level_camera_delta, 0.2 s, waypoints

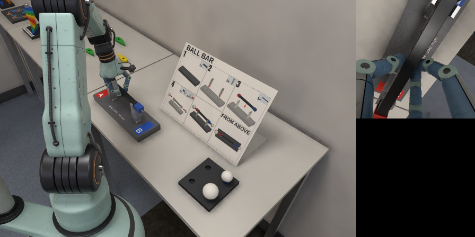R -232 698 865, 14 99 -7, -75 6 -66, 9, tips 0 -26 146, 5 3 146, -5 3 145. Base. Camera 820, 0 70 72, 100 0 0

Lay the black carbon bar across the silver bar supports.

R500501499500500500501t500514494i483490488m517490488 B500500500
